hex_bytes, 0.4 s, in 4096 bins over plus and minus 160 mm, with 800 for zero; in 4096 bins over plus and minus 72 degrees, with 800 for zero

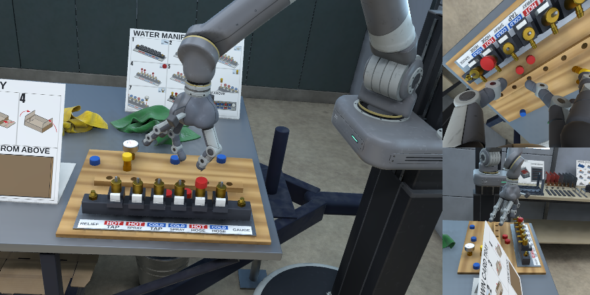R -16 565 928, -1 100 0, -83 -1 56, 36, tips 0 -31 176, 30 121 160, 0 28 178, -30 122 159. Camera 707, 5 49 87, 99 -10 0

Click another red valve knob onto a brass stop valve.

798876B497DA80B6DFC1C8008008008008127EF80080C80080080F7F5
